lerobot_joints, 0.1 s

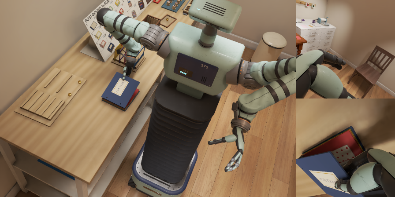R joints -26 85 -92 114 55 83 125, -1 -383 82, 98 19 -7, -9 9 -99, 0, tips 13 32 105, 20 44 106, 5 44 106. L joints -20 145 32 126 -145 48 -7, 496 205 498, 68 -58 -44, -61 -78 9, 81, tips 13 10 103, 18 -89 104, 3 -89 105. Torso joints 341. Base. Camera 1059 99 1322, -62 -18 -76, -41 90 11
{"right_j1.pos": -26.2, "right_j2.pos": 85.2, "right_j3.pos": -92.4, "right_j4.pos": 114.3, "right_j5.pos": 55.5, "right_j6.pos": 83.2, "right_j7.pos": 124.7, "right_grip.pos": 0, "right_thumb_x.pos": 12.7, "right_thumb_y.pos": 31.8, "right_thumb_z.pos": 104.7, "right_index_x.pos": 20.3, "right_index_y.pos": 44.1, "right_index_z.pos": 105.5, "right_middle_x.pos": 4.9, "right_middle_y.pos": 44.5, "right_middle_z.pos": 105.7, "left_j1.pos": -20.2, "left_j2.pos": 145.0, "left_j3.pos": 32.3, "left_j4.pos": 126.2, "left_j5.pos": -144.7, "left_j6.pos": 47.7, "left_j7.pos": -7.4, "left_grip.pos": 100, "left_thumb_x.pos": 12.7, "left_thumb_y.pos": 10.3, "left_thumb_z.pos": 103.3, "left_index_x.pos": 17.8, "left_index_y.pos": -89.0, "left_index_z.pos": 104.3, "left_middle_x.pos": 3.4, "left_middle_y.pos": -89.5, "left_middle_z.pos": 105.3, "t1.pos": 341.4, "forward.pos": 0.0, "left.pos": 0.0, "turn_left.pos": 0.0}

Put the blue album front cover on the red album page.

{"right_j1.pos": -26.2, "right_j2.pos": 84.9, "right_j3.pos": -92.4, "right_j4.pos": 114.0, "right_j5.pos": 55.6, "right_j6.pos": 83.1, "right_j7.pos": 124.6, "right_grip.pos": 0, "right_thumb_x.pos": 13.6, "right_thumb_y.pos": 39.0, "right_thumb_z.pos": 102.6, "right_index_x.pos": 19.1, "right_index_y.pos": 40.3, "right_index_z.pos": 103.7, "right_middle_x.pos": 4.7, "right_middle_y.pos": 41.5, "right_middle_z.pos": 104.2, "left_j1.pos": -20.2, "left_j2.pos": 145.0, "left_j3.pos": 32.3, "left_j4.pos": 126.2, "left_j5.pos": -144.7, "left_j6.pos": 47.7, "left_j7.pos": -7.4, "left_grip.pos": 100, "left_thumb_x.pos": 12.7, "left_thumb_y.pos": 10.2, "left_thumb_z.pos": 103.3, "left_index_x.pos": 17.8, "left_index_y.pos": -89.0, "left_index_z.pos": 104.3, "left_middle_x.pos": 3.4, "left_middle_y.pos": -89.4, "left_middle_z.pos": 105.3, "t1.pos": 341.4, "forward.pos": 0.0, "left.pos": 0.0, "turn_left.pos": 0.0}
